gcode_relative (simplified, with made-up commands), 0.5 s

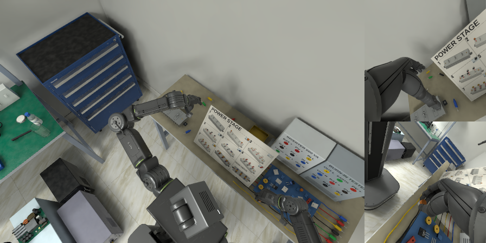R 369 -200 102, 0 0 -100, -18 98 0, 7, tips 13 31 103, 20 51 105, 4 51 104, -9 35 47, -18 35 43. L 448 329 313, 0 0 -100, -100 0 0, 81, tips 13 10 103, 18 -89 104, 3 -90 105, -11 -90 102, -24 -88 86. Base. Camera 53 -53 1211, 30 37 -88, 69 -72 -7

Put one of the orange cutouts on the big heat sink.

T1 G91 G1 X0.0 Y0.3 Z0.1 A0.0 B0.0 C0.0 S0.0
T2 G91 G1 X-0.1 Y0.3 Z0.0
M100 (base) -4.7 103.2 -1.5
